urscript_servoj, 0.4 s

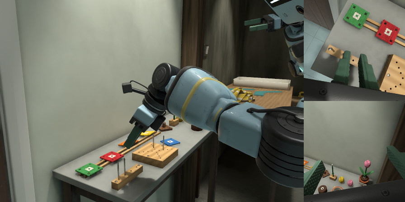R joints 76 76 20 142 -96 79 23, 387 -320 480, 94 29 -17, 33 -89 30, 110. L joints 77 64 -39 107 -126 82 43, 578 429 112, 51 10 -85, 20 -98 0, 16. Torso joints 363. Camera 234 955 362, 46 -86 -21, -88 -47 1
servoj([1.3255, 1.3233, 0.3572, 2.4733, -1.6813, 1.3765, 0.4034]) # right
rq_move(0) # right
servoj([1.3398, 1.1221, -0.6833, 1.8630, -2.1915, 1.4245, 0.7472]) # left
rq_move(219) # left
set_torso([0.363])

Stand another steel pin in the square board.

servoj([1.2514, 1.1378, -0.6941, 1.7971, -2.2208, 1.2929, 0.7123]) # left
